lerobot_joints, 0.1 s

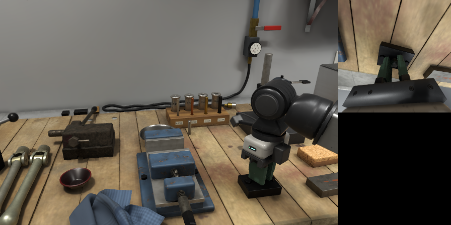R joints 5 102 123 127 0 -102 -167, 707 -70 41, 0 0 -100, -31 -95 0, 17. Camera 595 455 412, 53 -75 -40, -82 -57 0
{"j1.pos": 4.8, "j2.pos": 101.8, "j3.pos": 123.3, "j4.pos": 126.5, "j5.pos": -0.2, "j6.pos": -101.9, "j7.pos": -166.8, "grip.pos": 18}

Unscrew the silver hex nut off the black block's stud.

{"j1.pos": 4.9, "j2.pos": 101.8, "j3.pos": 123.5, "j4.pos": 126.7, "j5.pos": -0.2, "j6.pos": -101.8, "j7.pos": -160.4, "grip.pos": 31}
